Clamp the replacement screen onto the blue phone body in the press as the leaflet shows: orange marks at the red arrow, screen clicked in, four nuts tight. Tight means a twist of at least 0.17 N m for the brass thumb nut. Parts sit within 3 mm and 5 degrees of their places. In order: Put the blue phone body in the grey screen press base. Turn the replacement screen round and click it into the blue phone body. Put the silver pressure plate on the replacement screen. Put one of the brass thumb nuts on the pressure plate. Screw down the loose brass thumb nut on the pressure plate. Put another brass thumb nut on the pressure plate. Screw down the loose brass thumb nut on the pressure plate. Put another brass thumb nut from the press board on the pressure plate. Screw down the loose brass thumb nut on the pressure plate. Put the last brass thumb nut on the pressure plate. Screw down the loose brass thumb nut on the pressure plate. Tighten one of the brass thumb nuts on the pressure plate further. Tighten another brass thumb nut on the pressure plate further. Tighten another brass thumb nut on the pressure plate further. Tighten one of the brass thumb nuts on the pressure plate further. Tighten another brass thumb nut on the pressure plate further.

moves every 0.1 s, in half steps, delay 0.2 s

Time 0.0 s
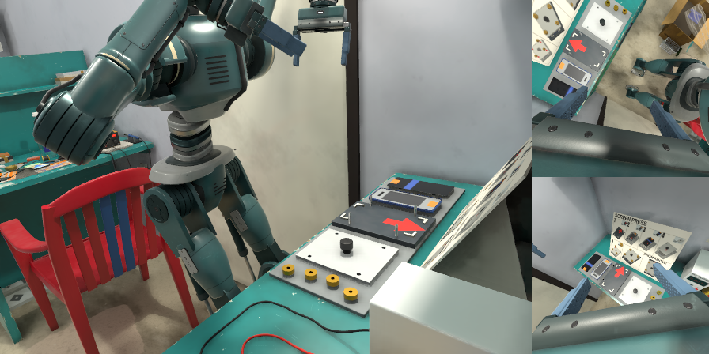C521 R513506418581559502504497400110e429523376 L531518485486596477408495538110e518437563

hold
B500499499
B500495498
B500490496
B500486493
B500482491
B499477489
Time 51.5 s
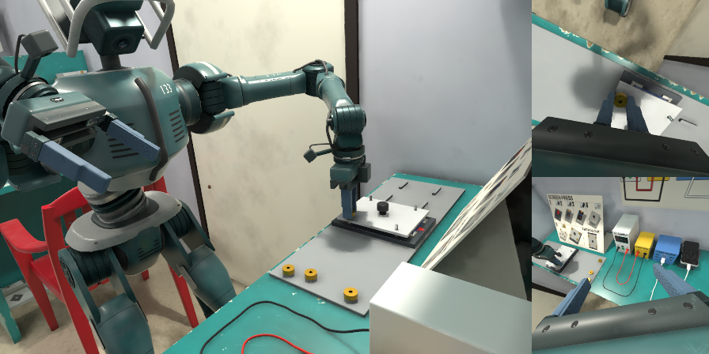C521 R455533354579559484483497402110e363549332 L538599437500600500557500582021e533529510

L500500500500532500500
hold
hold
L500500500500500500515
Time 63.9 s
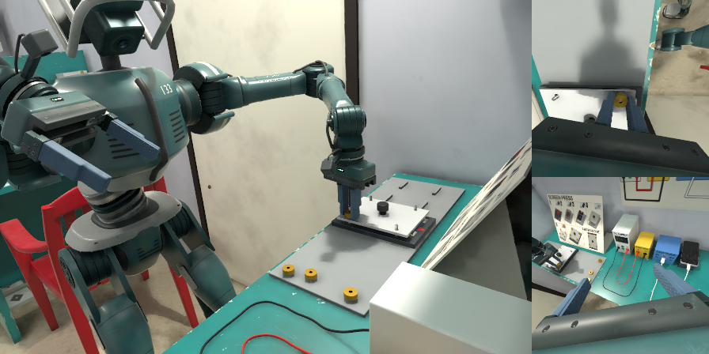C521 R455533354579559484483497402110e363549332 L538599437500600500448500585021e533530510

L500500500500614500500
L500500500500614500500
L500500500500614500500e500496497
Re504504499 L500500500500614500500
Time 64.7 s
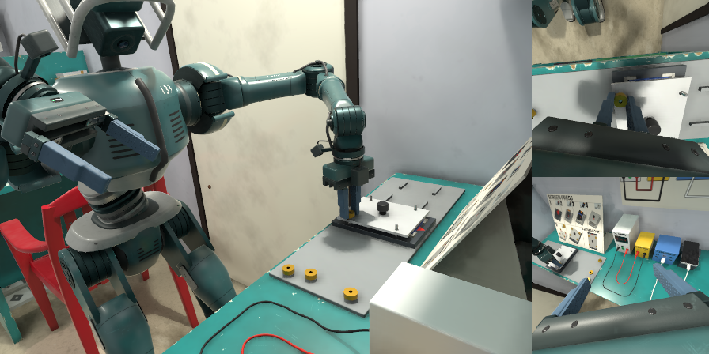C521 R455533354579559484483497402110e364549332 L538599437501600500589500545021e533530510

hold
L500500500500500500515
L500500500500500500509
hold
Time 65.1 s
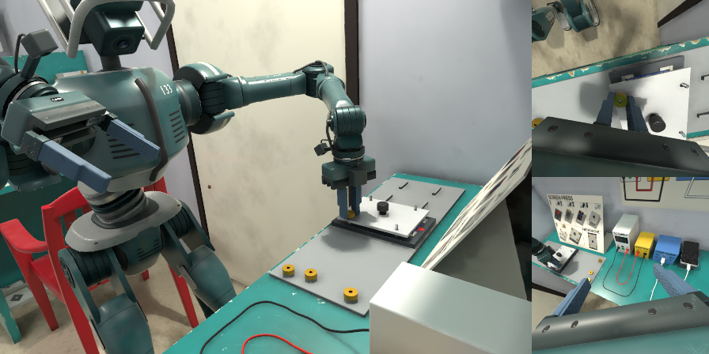C521 R455533354579559484483497402110e364549332 L538599437500600500592500539021e533530510

hold
L500500500500496500500
L500500500500460500500e500494497
L500500500500416500500
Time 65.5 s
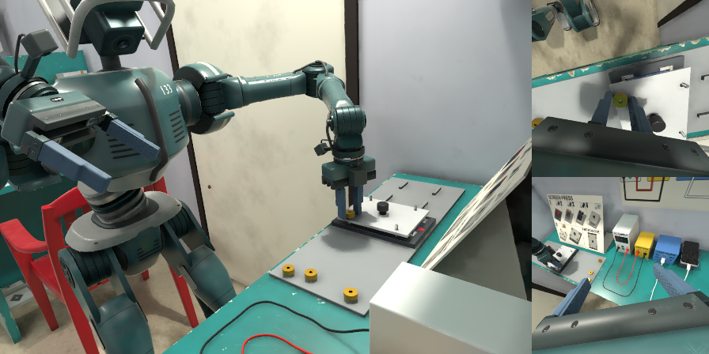C521 R455533354579559484483497402110e364549332 L538599437501600500592500539030e533530510

L500500500500390500500
L500500500500384500500
L500500500500384500500e500498500
L500500500500384500500
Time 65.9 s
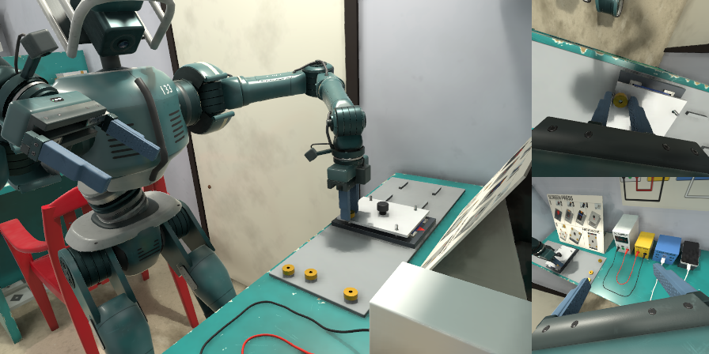C521 R455533354579559484483497402110e364549332 L538599437501600500552500585030e533530510

L500500500500384500500
L500500500500384500500
L500500500500382500500e500496497
L500500500500382500500
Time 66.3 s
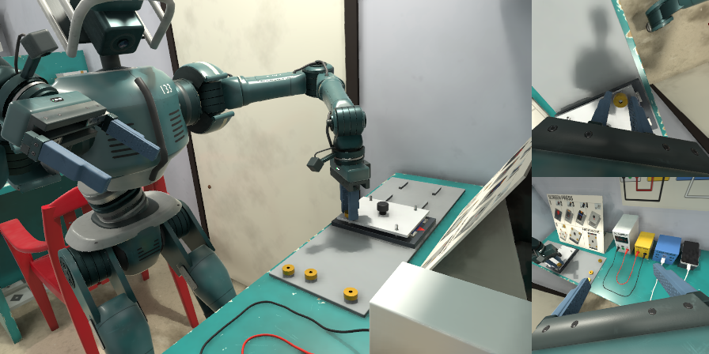C521 R455533354579559484483497402110e363549332 L538599437500600501469500595030e533530510

L500500500500384500500
L500500500500384500500
L500500500499384499500
L500500500499386499500e499494501
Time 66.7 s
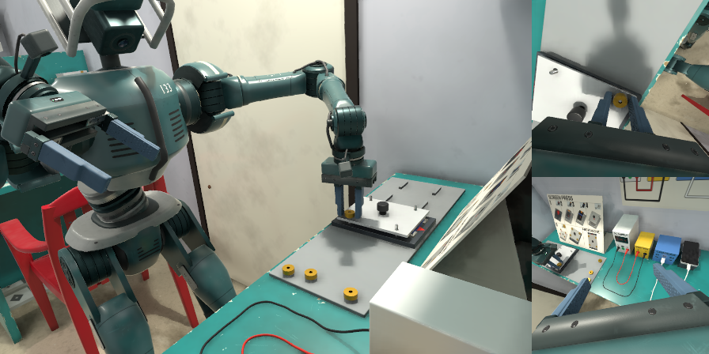C521 R455533354579559484483497402110e363549332 L538599437500600501408500538030e533530510

L500500500500412500500
L500498500500446500479
L500498500500474500500
L500500500
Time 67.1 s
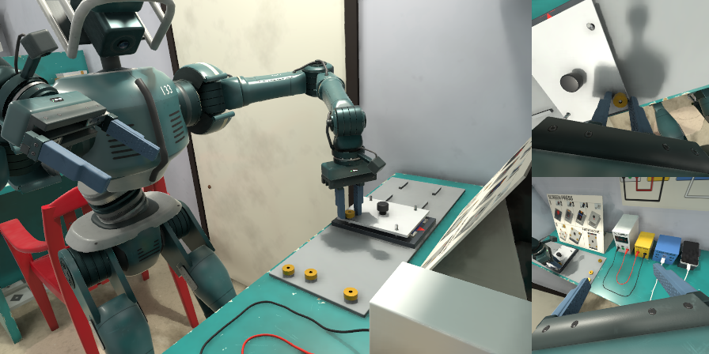C521 R455533354579559484483497402110e364549332 L538599437500600500405500468030e533530510

hold
L500500500500504500500
L500500500500538500500
L500500500500580500500
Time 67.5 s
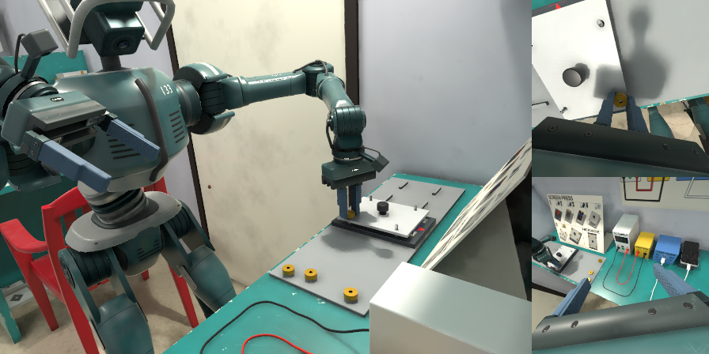C521 R455533354579559484483497402110e364549332 L538599437500600500408501461021e533530510

L500500500500606500500
L500500500500612500500
L500500500500612500500e500496497
L500500500500612500500
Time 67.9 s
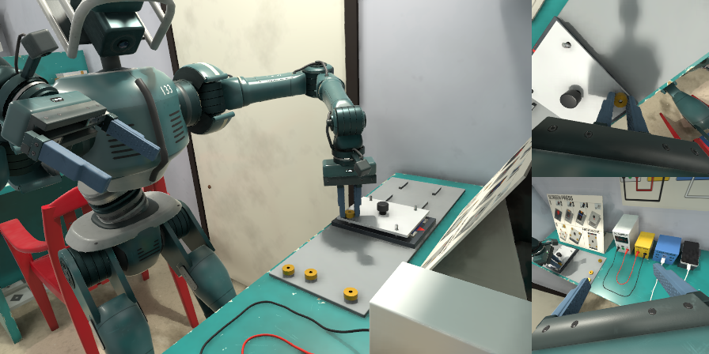C521 R455533354579559484483497402110e364549332 L538599437500600500402500520021e532530511

L500500500500612500500
L500500500500612500500
L500500500500612500500e500496494
L500500500500612500500
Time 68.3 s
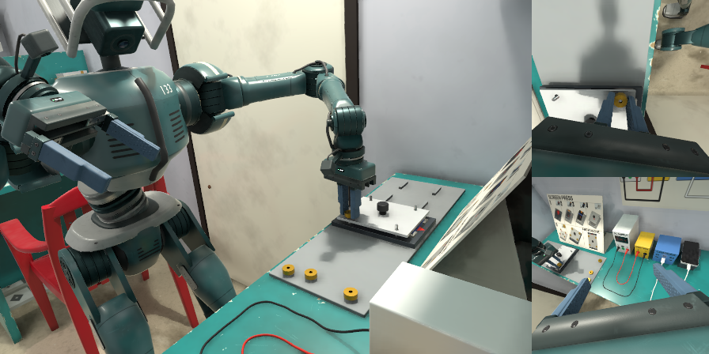C521 R455533354579559484483497402110e364549332 L538599437500600500448500586021e533530511

L500500500500612500500
L500500500500608500500
L500500500500574500500
L500500500500532500500
